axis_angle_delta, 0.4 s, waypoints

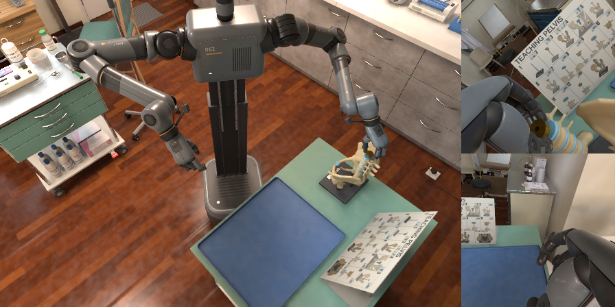R 483 -145 474, -12 45 -89, 99 15 -6, 28, tips 17 16 108, 27 77 109, 6 43 74, -13 40 67. L 421 538 297, 2 2 -100, -90 -43 -2, 21, tips 18 -28 123, 25 -66 125, 6 -65 124, -13 -40 62. Base. Camera 1100 -79 1389, -57 4 -82, 11 99 -3

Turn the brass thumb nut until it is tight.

right position: 0.1 -0.1 0.0; gripper: 2.8; thumb: 0.0 0.0 0.0; index: 0.0 0.0 0.0; middle: 0.0 0.0 0.0; ring: 0.0 0.0 0.0
left position: -0.1 0.1 -0.1; rotation: -0.02 0.00 -1.00 36.4; gripper: 0.5; thumb: -0.1 -0.8 -0.2; index: 0.0 0.5 -0.1; middle: 0.0 0.6 -0.2; ring: 0.0 -0.1 -0.4
base: 0.0 0.0 0.0
